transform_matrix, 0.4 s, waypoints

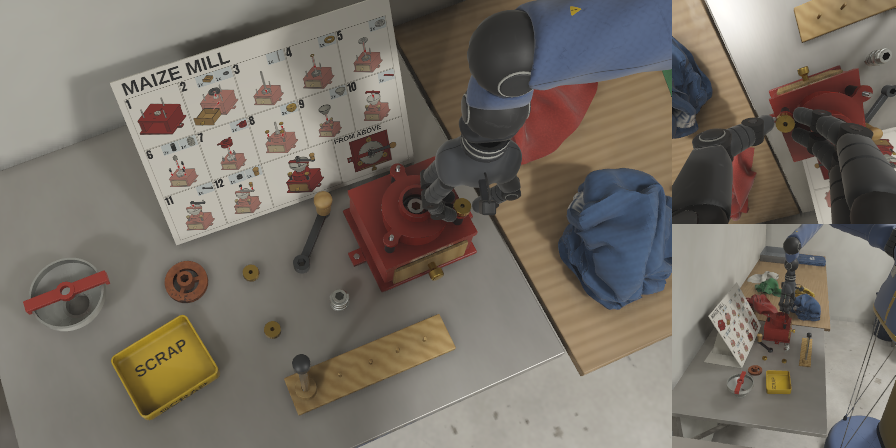R 587 -334 143, -1 1 -100, 49 87 0, 23, tips 0 -24 177, 15 21 177, -15 22 177. Base. Camera 249 66 1213, 35 -19 -92, -50 -86 -1
matrix: -0.869 0.495 -0.007 0.587 0.495 0.869 0.007 -0.334 0.009 0.002 -1.000 0.143; gripper: 0.023; thumb: 0.000 -0.024 0.177; index: 0.015 0.021 0.177; middle: -0.015 0.022 0.177
base: 0.000 0.000 0.000

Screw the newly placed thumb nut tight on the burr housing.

matrix: -0.965 -0.261 -0.001 0.589 -0.261 0.965 0.007 -0.334 -0.001 0.007 -1.000 0.144; gripper: 0.025; index: 0.015 0.023 0.178; middle: -0.015 0.023 0.178
